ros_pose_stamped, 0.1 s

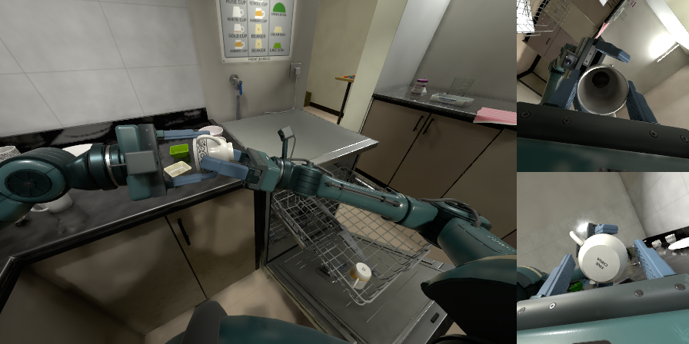R 398 -1 1061, 12 91 39, 97 -2 -24, 86. L 402 7 1059, 22 -97 -13, 50 0 86, 63. Base. Head -14 37. Camera 114 -21 1225, 78 -19 -60, -24 -97 0
right_pose: {position: {x: 0.3984, y: -0.0013, z: 1.0609}, orientation: {x: -0.461, y: -0.307, z: -0.547, w: 0.628}}
right_gripper: {position: 0.0864}
left_pose: {position: {x: 0.4018, y: 0.0068, z: 1.0594}, orientation: {x: 0.702, y: 0.271, z: -0.093, w: 0.652}}
left_gripper: {position: 0.0631}
base: {forward: 0.0000, left: 0.0000, turn_left: 0.000}
head: {pan: -0.245, tilt: 0.645}

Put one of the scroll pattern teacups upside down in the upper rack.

right_gripper: {position: 0.0804}
left_pose: {position: {x: 0.4018, y: 0.0068, z: 1.0596}, orientation: {x: 0.702, y: 0.271, z: -0.094, w: 0.652}}
left_gripper: {position: 0.0572}
base: {forward: -0.0001, left: 0.0000, turn_left: 0.000}
head: {pan: -0.242, tilt: 0.645}
